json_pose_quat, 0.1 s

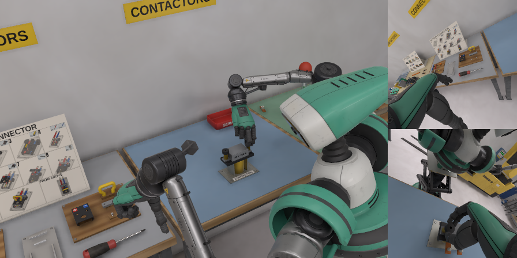R 479 -183 120, 2 0 -100, -73 68 -1, 18, tips 15 30 124, 23 63 125, 6 63 125, -9 41 58, -21 40 52. L 391 445 300, 0 0 -100, -100 0 0, 96, tips 15 12 123, 23 -106 124, 6 -106 125, -10 -40 66, -21 -39 60. Base. Camera -110 856 896, 54 -67 -51, -81 -58 -9
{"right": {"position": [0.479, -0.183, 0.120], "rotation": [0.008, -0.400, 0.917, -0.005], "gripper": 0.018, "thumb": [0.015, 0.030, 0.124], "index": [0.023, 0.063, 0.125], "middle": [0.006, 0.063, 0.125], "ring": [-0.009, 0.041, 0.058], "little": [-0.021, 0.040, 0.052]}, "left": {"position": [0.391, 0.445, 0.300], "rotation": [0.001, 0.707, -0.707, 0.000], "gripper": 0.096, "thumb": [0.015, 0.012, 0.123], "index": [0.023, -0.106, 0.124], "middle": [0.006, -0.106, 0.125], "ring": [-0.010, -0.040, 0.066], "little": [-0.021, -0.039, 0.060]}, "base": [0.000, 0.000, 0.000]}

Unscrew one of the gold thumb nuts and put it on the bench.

{"right": {"position": [0.478, -0.182, 0.120], "rotation": [0.006, -0.627, 0.779, -0.006], "gripper": 0.004, "thumb": [0.016, 0.042, 0.121], "index": [0.022, 0.057, 0.123], "middle": [0.006, 0.057, 0.123], "ring": [-0.010, 0.042, 0.056]}, "left": {"ring": [-0.009, -0.040, 0.067]}}
